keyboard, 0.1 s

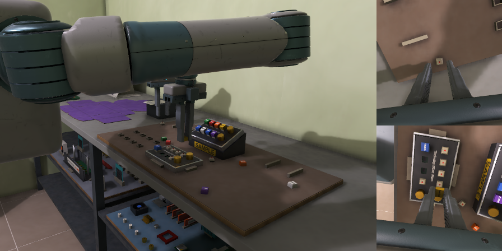R -4 299 905, 0 100 0, 79 0 62, 18. L -104 326 1320, 0 100 0, -87 0 -49, 32. Base. Camera 397, 1 28 96, 100 -3 0

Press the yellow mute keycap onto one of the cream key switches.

R> x9
